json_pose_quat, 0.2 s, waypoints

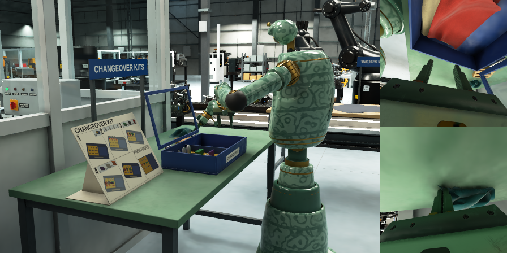R 689 -341 17, 58 21 -79, -33 94 1, 2. L 367 116 155, 3 -46 -89, 100 8 0, 50. Base. Camera -100 2101 504, 31 -93 -17, -95 -32 -1
{"right": {"position": [0.689, -0.341, 0.017], "rotation": [0.322, -0.157, 0.932, 0.058], "gripper": 0.002}, "left": {"position": [0.367, 0.116, 0.155], "rotation": [0.174, 0.661, 0.712, -0.162], "gripper": 0.050}, "base": [0.000, 0.000, 0.000]}

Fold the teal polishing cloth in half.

{"right": {"position": [0.687, -0.342, 0.032], "rotation": [0.321, -0.157, 0.932, 0.057], "gripper": 0.000}, "left": {"position": [0.369, 0.116, 0.155], "rotation": [0.179, 0.662, 0.708, -0.169]}}
